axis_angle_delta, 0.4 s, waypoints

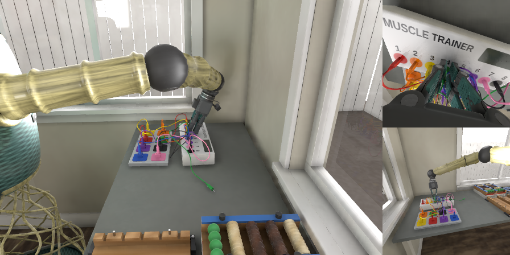R 797 32 88, -38 11 -92, -31 -95 1, 11. Camera 391 -962 574, 34 85 -41, 93 -38 -2

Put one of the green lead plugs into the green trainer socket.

position: 0.0 0.0 -1.5; rotation: -0.47 -0.88 -0.06 0.5; gripper: 0.0
